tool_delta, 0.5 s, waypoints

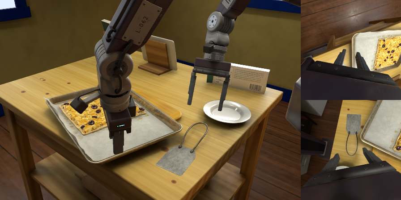R 183 430 790, -16 92 -36, -95 -5 30, 88. L -83 423 572, -6 95 29, -31 -30 90, 38. Camera 535, 0 47 88, 100 -1 0

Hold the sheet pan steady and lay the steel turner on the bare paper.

R504502526491509531500 L508503531491504471500
